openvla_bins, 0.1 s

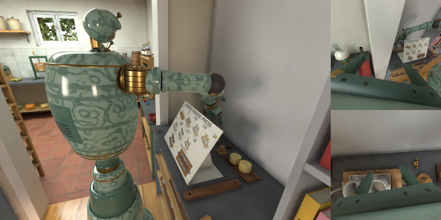R 346 73 1034, 40 78 48, 40 32 -86, 74. L -325 -379 1188, 89 45 6, -17 46 -87, 110. Base. Camera 593, -1 -93 -38

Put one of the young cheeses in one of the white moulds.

132 132 120 128 141 134 171 128 128 128 128 128 128 255 128 128 128
